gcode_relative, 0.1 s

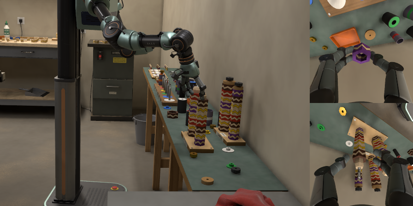R 555 -593 234, 30 24 -92, -63 78 0, 56, tips 0 -37 145, 12 36 147, -12 36 146. L 560 243 192, 32 -1 -95, 14 99 4, 34, tips 0 26 145, 12 -25 146, -12 -25 146. Base. Camera 448 -2215 594, -3 97 -24, 100 5 5

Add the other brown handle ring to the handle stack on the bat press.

T1 G91 G1 X-10.8 Y4.3 Z3.6 A0.0 B0.0 C0.0 S57.4
T2 G91 G1 X4.7 Y-5.0 Z19.3 A0.4 B-1.2 C-7.0 S19.3
